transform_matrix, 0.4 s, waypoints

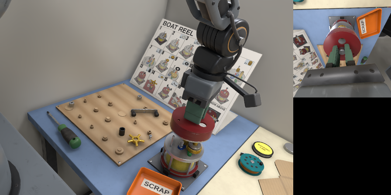R 485 -118 165, 0 0 -100, -99 -12 0, 17. Base. Camera 58 -277 455, 70 49 -52, 64 -75 15
matrix: 0.119 -0.993 0.004 0.485 -0.993 -0.119 0.005 -0.118 -0.004 -0.004 -1.000 0.165; gripper: 0.017
base: 0.000 0.000 0.000

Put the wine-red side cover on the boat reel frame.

matrix: 0.124 -0.992 0.007 0.485 -0.992 -0.124 0.001 -0.118 0.000 -0.007 -1.000 0.156; gripper: 0.010
